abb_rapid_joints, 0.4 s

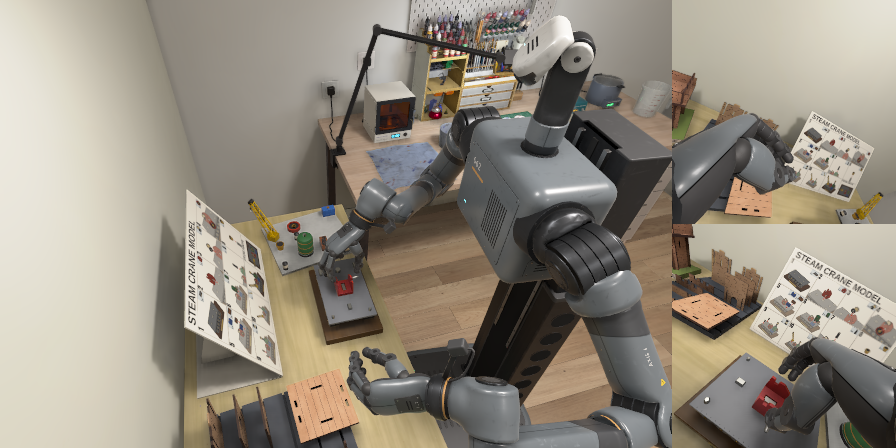R joints -2 32 -38 139 9 -79 44, 420 -76 131, -4 19 -98, 98 19 0, 52, tips 17 12 123, 27 81 125, 6 81 124, -13 40 66. L joints -26 37 28 126 -90 55 -140, 437 263 296, 28 -88 -37, -92 -35 14, 4, tips 17 -36 124, 24 -57 125, 6 -57 125, -13 -57 121. Torso joints 699. Base. Camera 525 620 948, -9 -73 -68, -99 13 -1
T_ROB_R: MoveAbsJ [-2.0,32.2,-37.7,138.9,8.8,-79.2,44.2], vmax, fine, tool0;
T_ROB_R: g_MoveTo 52.0;
T_ROB_R: Set_thumb [17.1,12.2,123.4];
T_ROB_R: Set_index [26.6,80.5,124.6];
T_ROB_R: Set_middle [5.6,80.8,124.2];
T_ROB_R: Set_ring [-13.1,40.2,66.0];
T_ROB_L: MoveAbsJ [-26.2,36.8,28.1,125.8,-90.3,54.9,-140.1], vmax, fine, tool0;
T_ROB_L: g_MoveTo 4.0;
T_ROB_L: Set_thumb [17.0,-36.3,123.7];
T_ROB_L: Set_index [24.4,-57.1,124.6];
T_ROB_L: Set_middle [5.6,-56.5,124.9];
T_ROB_L: Set_ring [-13.5,-57.2,121.0];
Set_torso [699.0];
Set_base [0.0,0.0,0.0];

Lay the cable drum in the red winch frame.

T_ROB_R: MoveAbsJ [-0.1,45.0,-21.7,142.6,44.6,-76.2,17.0], vmax, fine, tool0;
T_ROB_R: g_MoveTo 51.0;
T_ROB_R: Set_thumb [17.1,12.7,123.4];
T_ROB_R: Set_index [26.3,80.3,124.6];
T_ROB_R: Set_middle [5.6,81.1,124.2];
T_ROB_R: Set_ring [-13.3,40.2,65.9];
T_ROB_L: MoveAbsJ [-26.2,36.8,28.1,125.7,-90.3,54.9,-140.2], vmax, fine, tool0;
T_ROB_L: g_MoveTo 3.9;
T_ROB_L: Set_thumb [17.0,-36.1,123.0];
T_ROB_L: Set_index [24.3,-57.4,124.7];
T_ROB_L: Set_middle [5.6,-57.1,124.7];
T_ROB_L: Set_ring [-14.0,-57.9,121.0];
